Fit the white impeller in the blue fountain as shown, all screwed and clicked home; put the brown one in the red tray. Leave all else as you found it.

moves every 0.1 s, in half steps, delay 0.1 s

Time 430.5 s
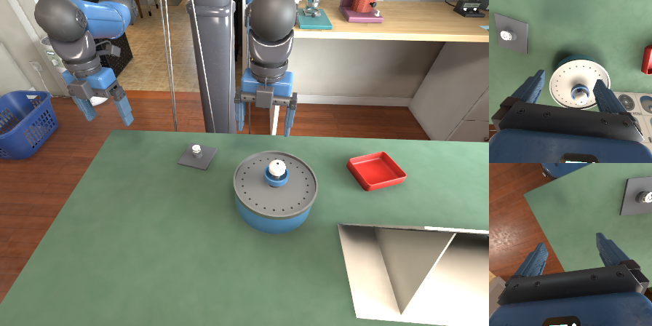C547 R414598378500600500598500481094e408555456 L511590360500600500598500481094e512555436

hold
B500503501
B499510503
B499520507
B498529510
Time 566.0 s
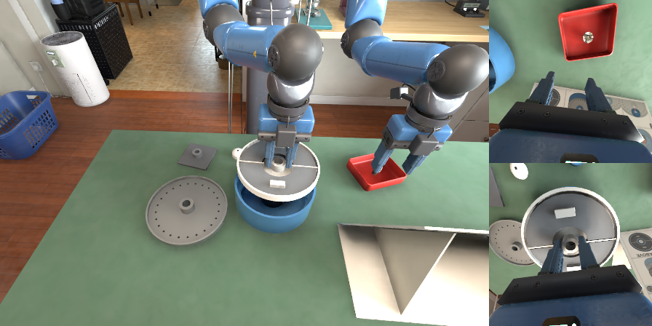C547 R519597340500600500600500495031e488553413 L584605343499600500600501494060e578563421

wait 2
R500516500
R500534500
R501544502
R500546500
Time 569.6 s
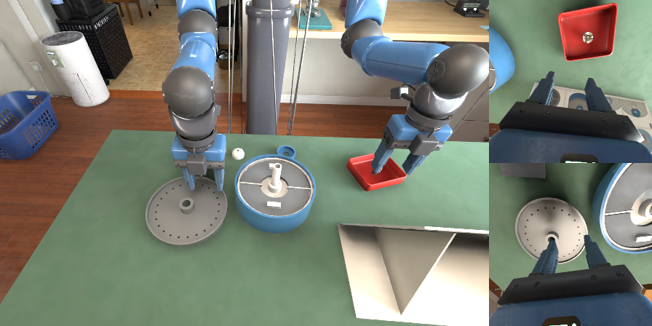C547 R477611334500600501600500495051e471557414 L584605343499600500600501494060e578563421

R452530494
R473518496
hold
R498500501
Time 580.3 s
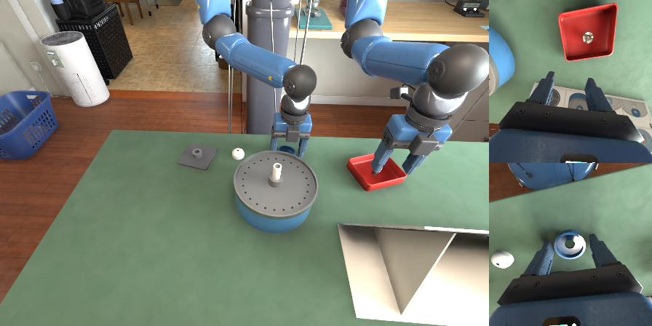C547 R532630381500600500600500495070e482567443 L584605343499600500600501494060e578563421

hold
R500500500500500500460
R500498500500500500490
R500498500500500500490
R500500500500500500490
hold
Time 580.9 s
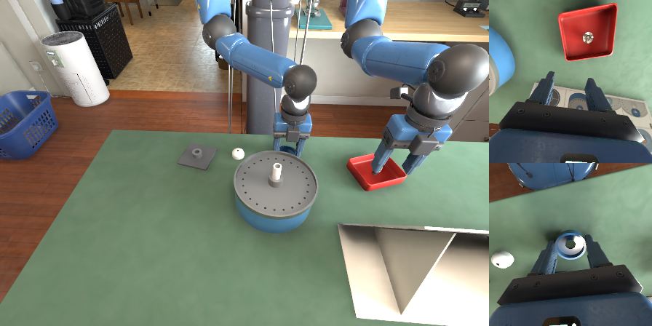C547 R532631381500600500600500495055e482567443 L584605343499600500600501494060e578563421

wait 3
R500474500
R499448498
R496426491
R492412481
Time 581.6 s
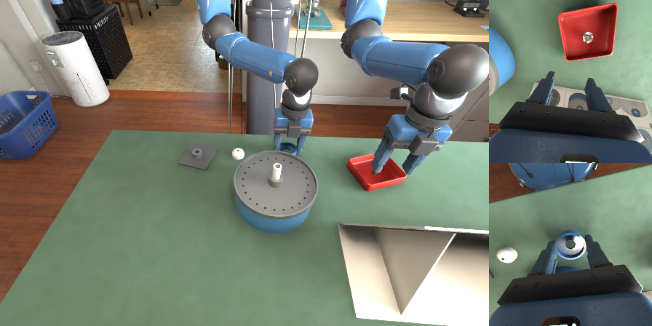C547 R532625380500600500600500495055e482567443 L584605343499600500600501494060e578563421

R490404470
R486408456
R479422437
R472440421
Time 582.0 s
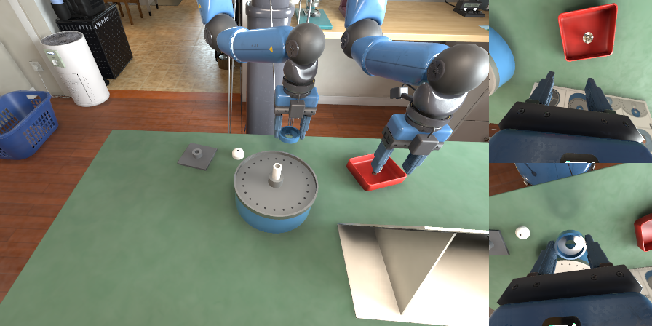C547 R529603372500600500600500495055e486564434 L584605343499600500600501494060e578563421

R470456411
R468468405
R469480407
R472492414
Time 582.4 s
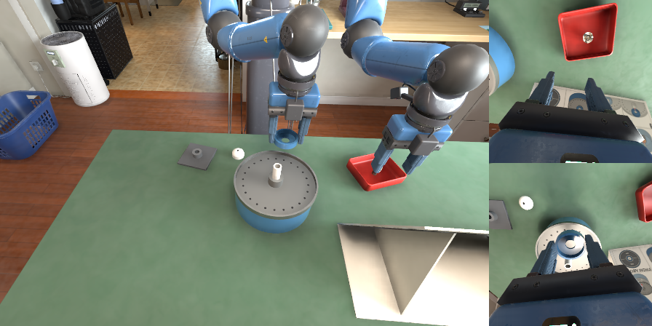C547 R523595355500600501600500495055e488559422 L584605343499600500600501494060e578563421

R479508437
R488518464
R495514487
hold
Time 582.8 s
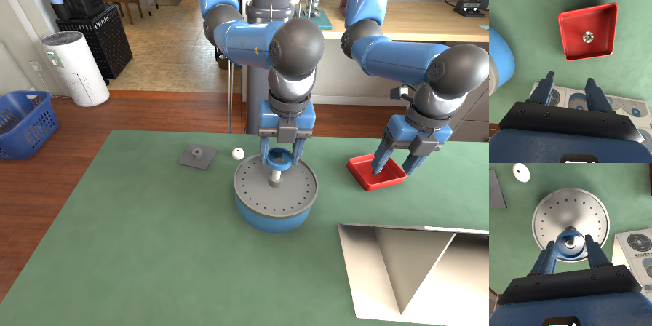C547 R519596341500600501600500495055e488553413 L584605343500600500600501494060e578563421

hold
hold
hold
R502504499
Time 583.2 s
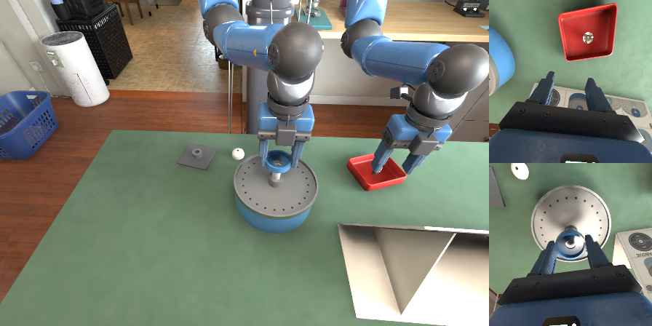C547 R519596340500600500600500495055e488553413 L584605343499600500600501494060e578563421

R503510501
R501510502
R501508502
R500508500
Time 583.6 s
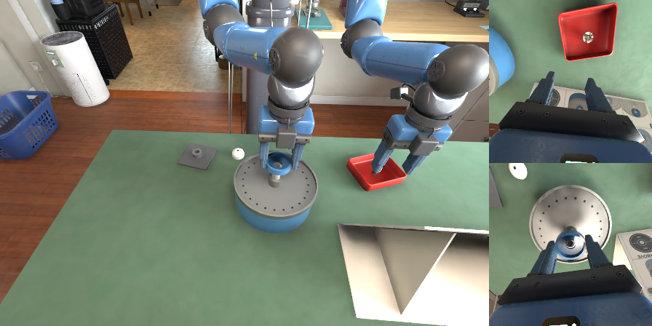C547 R519598340500600500600500495055e488554413 L584605343499600500600501494060e578563421

R500506500
R500504500
hold
hold
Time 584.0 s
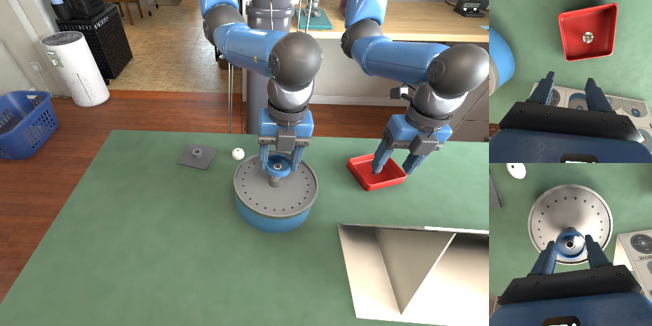C547 R519600340500600500600500495055e488554413 L584605343499600500600501494060e578563421

hold
R498514501
R498532501
R500534500
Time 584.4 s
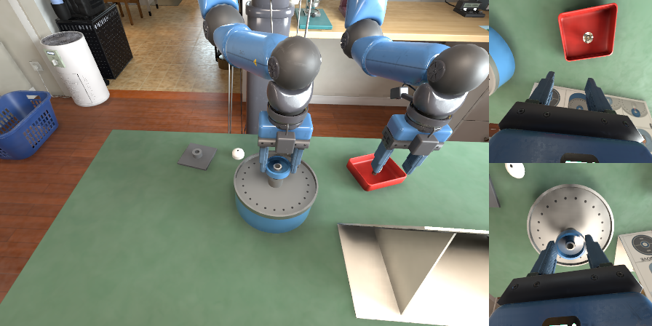C547 R519602340500600500600500495055e488554413 L584605343499600500600501494060e578563421

R500528500
R501516502
hold
hold
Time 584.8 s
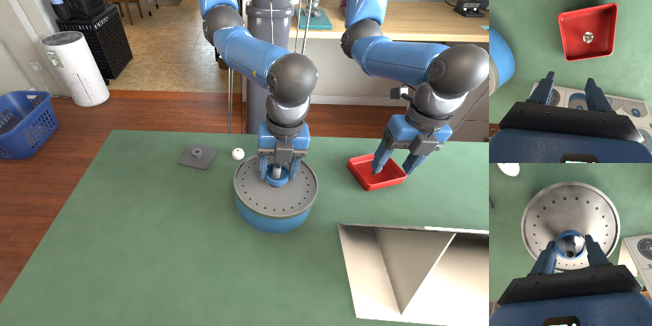C547 R519607340500600500600500495055e488554414 L584605343499600500600501494060e578563421

hold
hold
R500500500500502500516
hold
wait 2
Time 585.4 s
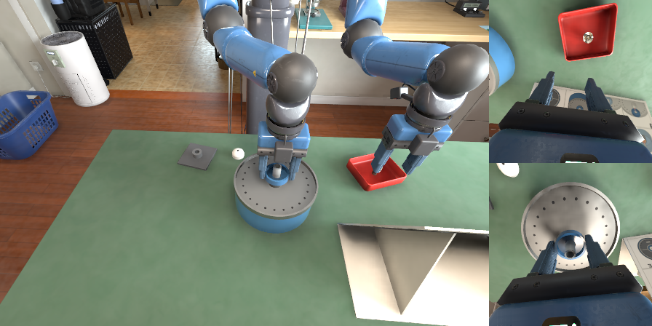C547 R519607341500600500600500494055e488554414 L584605343499600500600501494060e578563421

hold
hold
R500484500
R500458500
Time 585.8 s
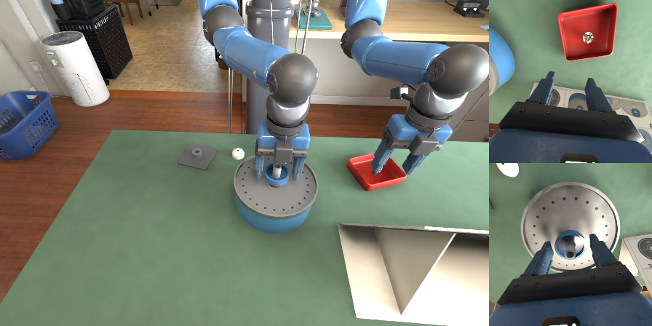C547 R519607340500600500600500494071e488554414 L584605343499600500600501494060e578563421

R497444503500500500480
R494444511
R483458528
R470480553
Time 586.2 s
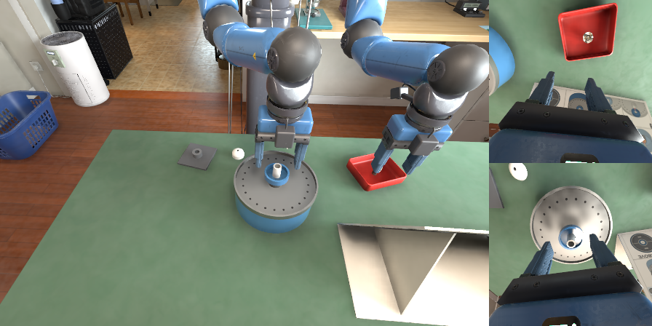C547 R518597341500600500600500494071e488554414 L584605343499600500600501494060e578563421

R463500564
R465512562
R463524564
R459532575
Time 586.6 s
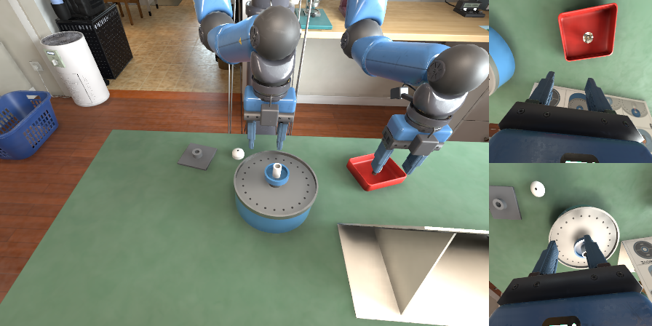C547 R510596355500600499600500494051e481563428 L583605343499600500600501494060e578563421

R456532578
R458526573
R465524562
R471526551
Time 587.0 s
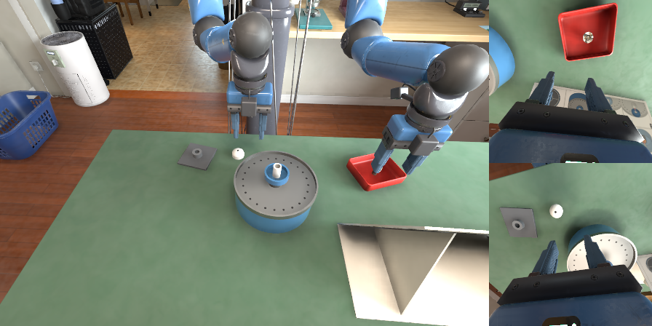C547 R502602370500600500600500494051e475568441 L584605343499600500600501494060e578563421

R479544539
R485570528
R490574519
R494560511
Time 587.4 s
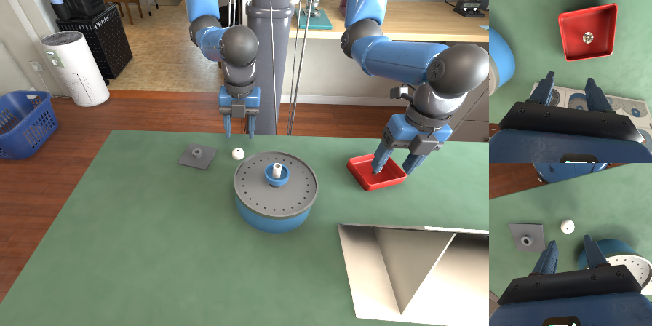C547 R497612379500600500600500494051e471570452 L584605343499600500600501494060e578563421

R496538506
R499516503
hold
hold
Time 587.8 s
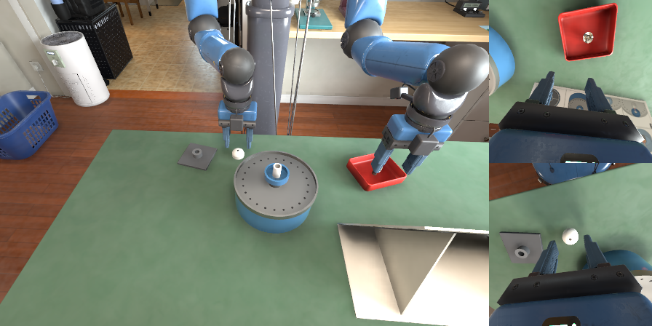C547 R496621380500600500600500494051e470570455 L584605343499600500600501494060e578563421

hold
hold
R500522500
R500544500
R498546501
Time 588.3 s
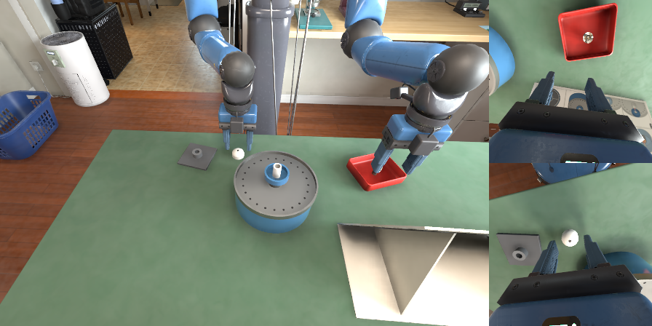C547 R496624380500600500600500494051e470570455 L584605343499600500600501494060e578563421

R500536500
R500520500
hold
hold
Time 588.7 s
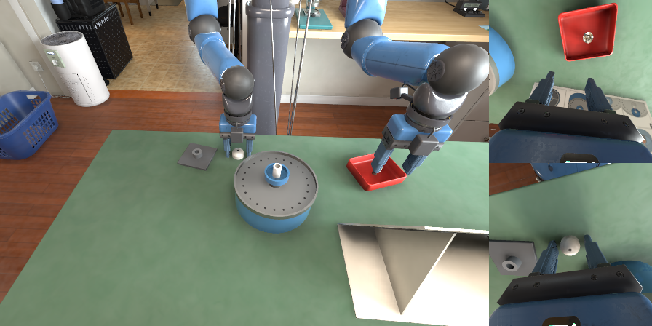C547 R496631380500600500600500494051e469570455 L584605343499600500600501494060e578563421

R500500500499500498460
R500500500499500498460
R501500502500500500460
R501498502500500500460
hold
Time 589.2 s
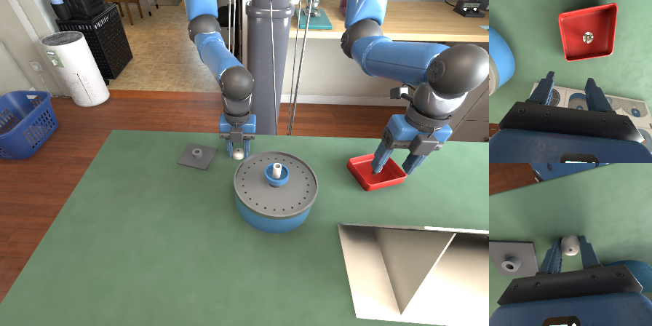C547 R496631380500600500600500494035e469570456 L584605343499600500600501494060e578563421

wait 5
R500500500
hold
hold
R502474495
R506446489
R513426478
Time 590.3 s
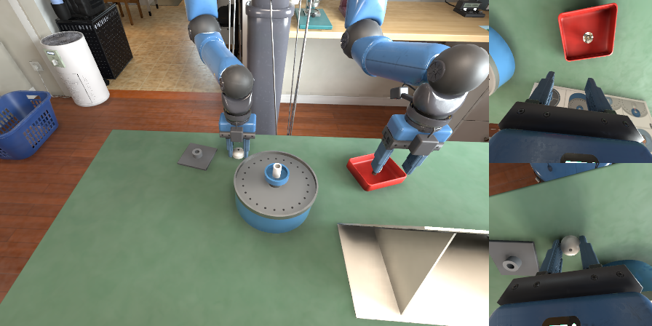C547 R496629380501600500600499494035e469570455 L584605343499600500600501494060e578563421

R520414464
R528408452
R533414443
R539428430
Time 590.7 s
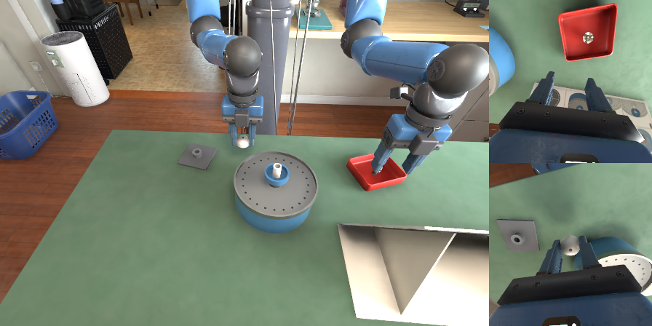C547 R501611373501600499600499494035e473569446 L584605343500600500600500494060e578563421

R544442422
R546454421
R543466424500498500500
R539480432
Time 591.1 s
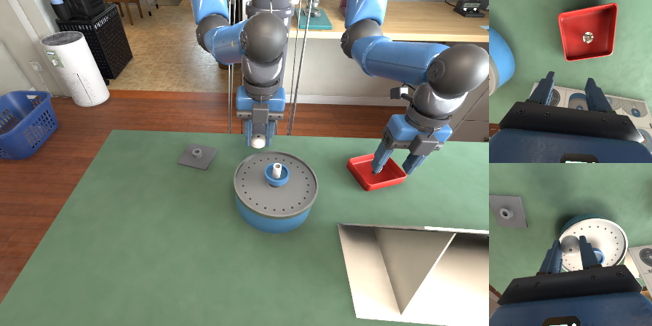C547 R510597356500600500600500494035e481563427 L584605343500600500600500494060e578563421

R534492441
R526504453
R520512464
R510510483
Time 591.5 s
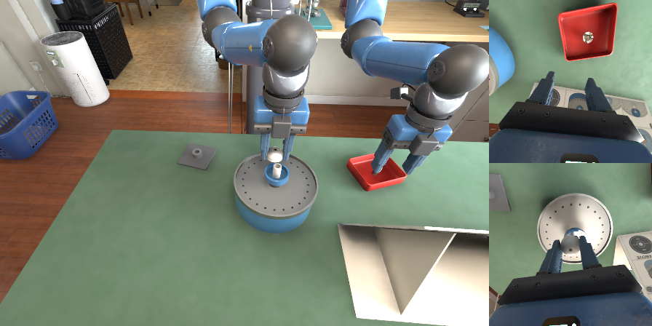C547 R517596343500600501600500495035e487555414 L584605343500600500600500494060e578563421

R503504497
hold
hold
hold
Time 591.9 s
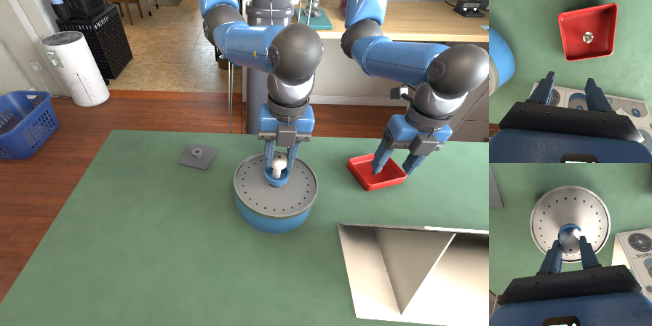C547 R519597341500600500600500495035e488554413 L584605343499600500600501494060e578563421

hold
R499504498
R497510499
R498510501
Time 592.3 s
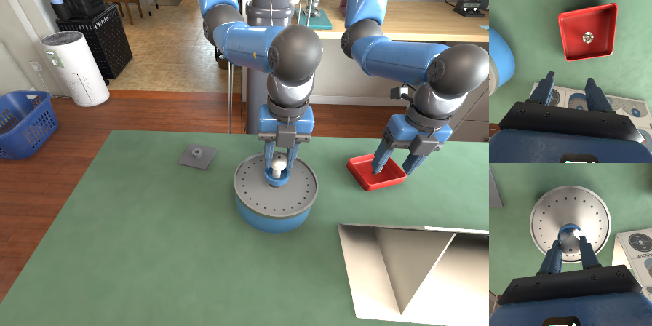C547 R519598340500600500600500495035e488554413 L584605343499600500600501494060e578563421

R500508500
R500508500
R500506500
R500504500
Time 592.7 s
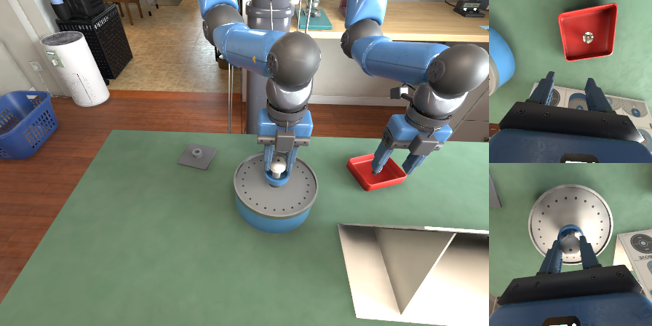C547 R519600340500600500600500495035e488554413 L584605343499600500600501494060e578563421

hold
hold
hold
R499506503
R499516503
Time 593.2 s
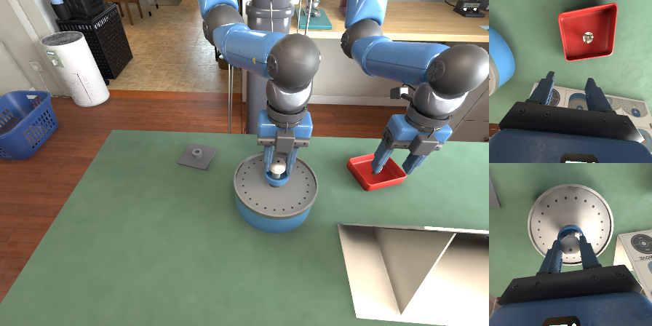C547 R519601340500600500600500495035e488554413 L584605343499600500600501494060e578563421

R500518500
R500520500
R500522500
R498520501
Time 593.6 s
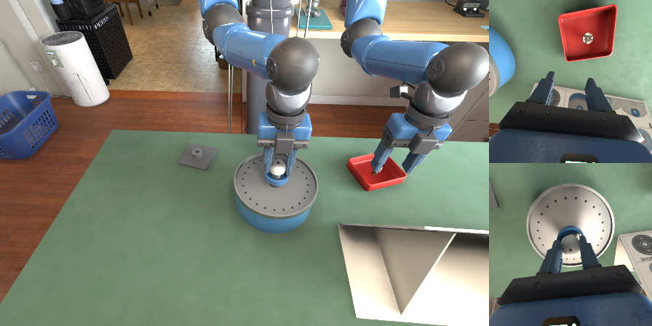C547 R519602340501600499600499495035e488554413 L583604344500600500600500494060e578563421

R498514501
R498508501
R498502501
R499498503
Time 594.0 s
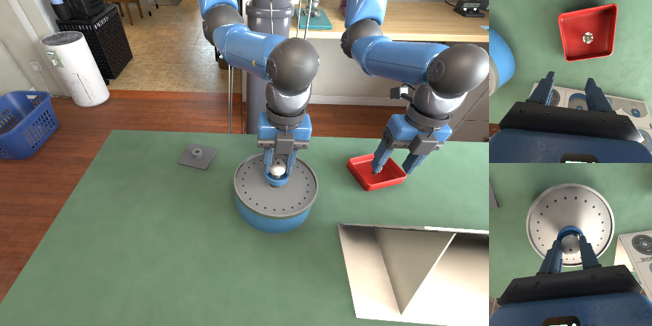C547 R519602340501600500600499495035e488554413 L584605343499600500600501494060e578563421

R499496503
hold
hold
R498496501501500502516
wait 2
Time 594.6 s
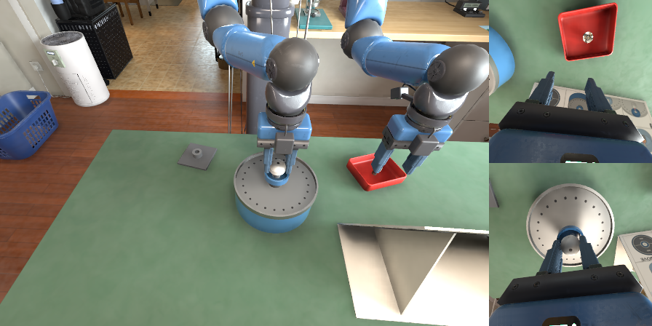C547 R519602340501600500600499495035e487554414 L584605343499600500600501494060e578563421

hold
hold
hold
R503488501
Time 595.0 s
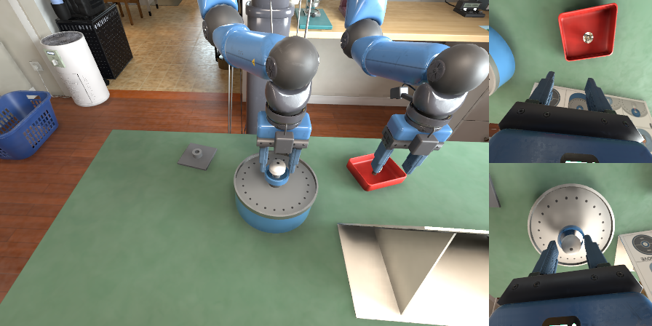C547 R518601340500600500600500495051e488554413 L583605343500600500600501494060e578563421

R503464501
R489454505500500500524
R468464513
R448480521
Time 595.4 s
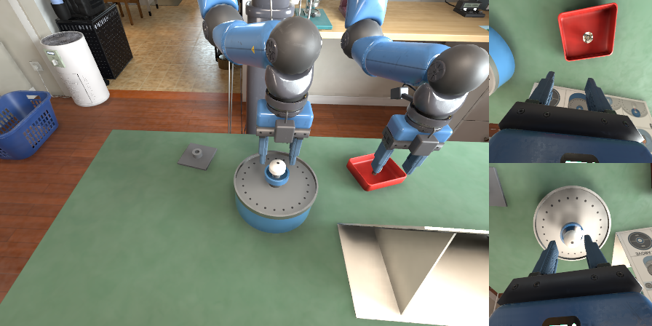C547 R517594341500600500600500495051e488554413 L584605343499600500600501494060e578563421

R437494526
R427506527
R423518529
R420524530
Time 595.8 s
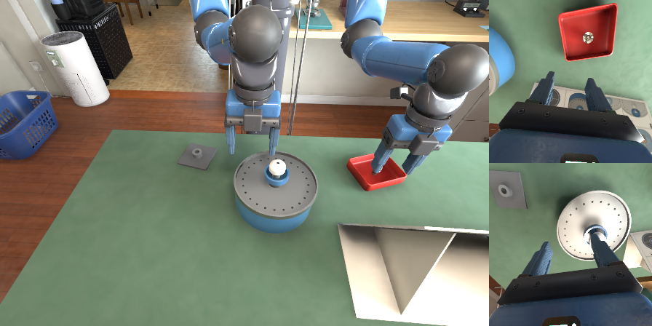C547 R502593347500600500600500495075e481559418 L583605343499600500600501494060e578563421

R414524533
R422520532
R443516523
R467510514
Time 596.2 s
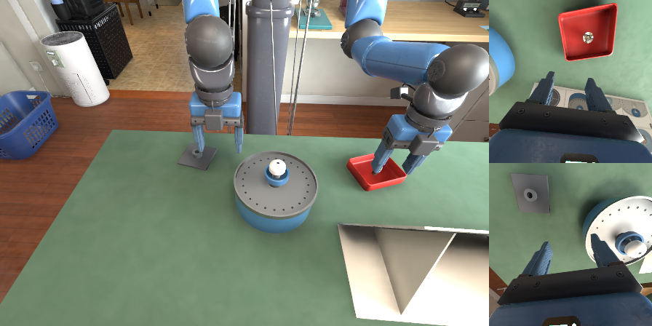C547 R485598353501600500600499495075e473564428 L584605343499600500600501494060e578563421

R487504505
hold
hold
R500498500
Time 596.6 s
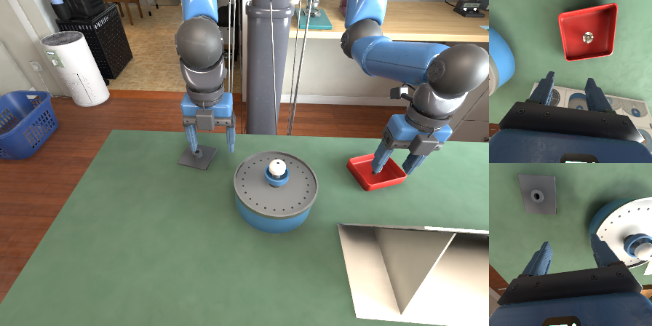C547 R482599354500600500600500495075e472565430 L584605343499600500600501494060e578563421

hold
hold
hold
hold
hold
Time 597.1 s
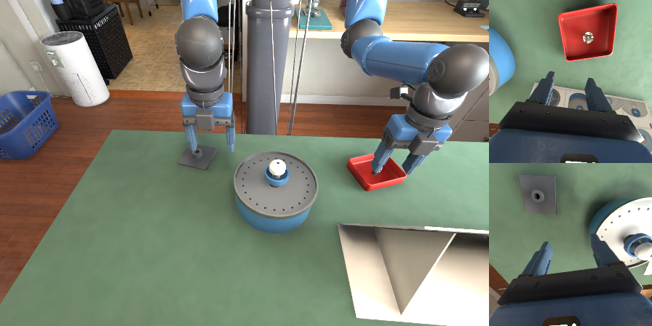C547 R482599354500600500600500495075e472565430 L583605343500600500600501494060e578563421

hold
hold
hold
hold
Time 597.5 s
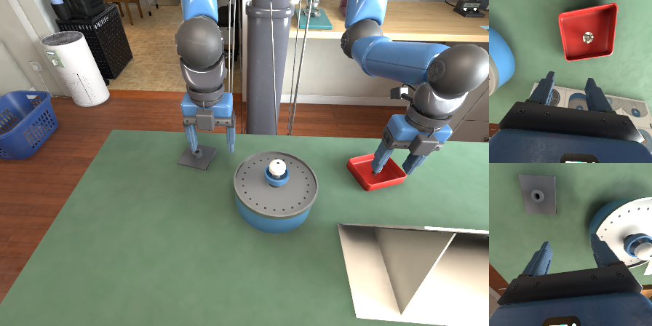C547 R482599354500600500600500495075e472565430 L584605343499600500600501494060e578563421

hold
hold
hold
hold
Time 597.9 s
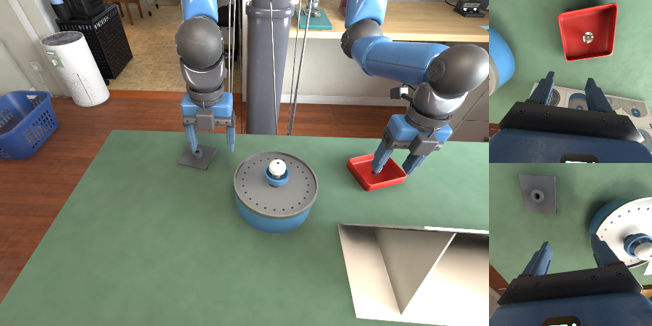C547 R482599354500600500600500495075e472565430 L584605343499600500600501494060e578563421

done
